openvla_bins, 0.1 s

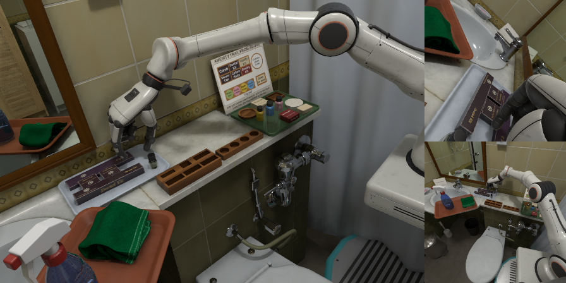R -224 23 964, -4 82 57, -83 29 -47, 30, tips 21 30 177, 21 102 178, 9 62 106, -14 57 94, -30 55 84. Base. Camera 577, -12 -83 -55

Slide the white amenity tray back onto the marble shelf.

128 133 132 128 128 128 57 128 128 128 128 128 128 128 128 128 128 128 128 128 128 128 128 128 128
